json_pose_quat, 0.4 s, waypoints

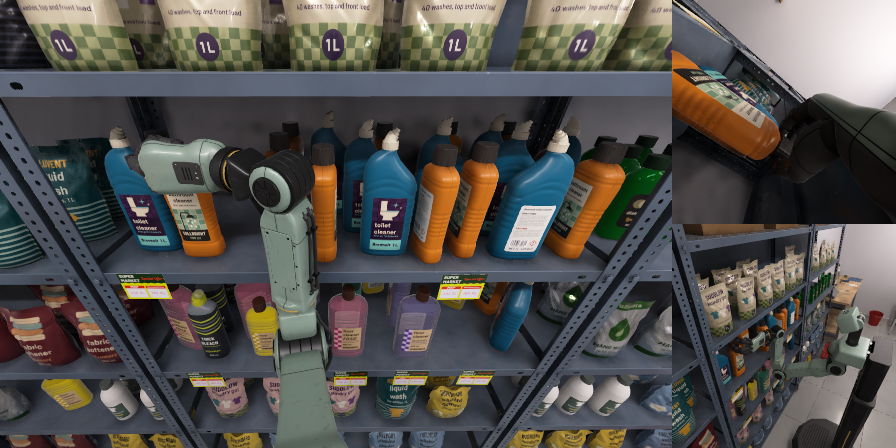R 599 291 1365, 87 49 5, -49 87 0, 38, tips 19 28 149, 31 85 150, 9 85 150, -14 51 67. Base. Head 0 31. Camera 119 0 1513, 85 0 -52, 0 -100 0
{"arm": {"position": [0.599, 0.291, 1.365], "rotation": [0.701, -0.174, 0.668, 0.182], "gripper": 0.038, "thumb": [0.019, 0.028, 0.149], "index": [0.031, 0.085, 0.150], "middle": [0.009, 0.085, 0.150], "ring": [-0.014, 0.051, 0.067]}, "base": [0.000, 0.000, 0.000], "head": [0.000, 0.550]}

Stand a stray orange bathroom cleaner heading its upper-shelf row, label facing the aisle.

{"arm": {"position": [0.599, 0.292, 1.364], "rotation": [0.699, -0.175, 0.669, 0.180], "gripper": 0.042, "thumb": [0.021, 0.025, 0.149], "index": [0.032, 0.088, 0.150], "middle": [0.009, 0.088, 0.149]}}
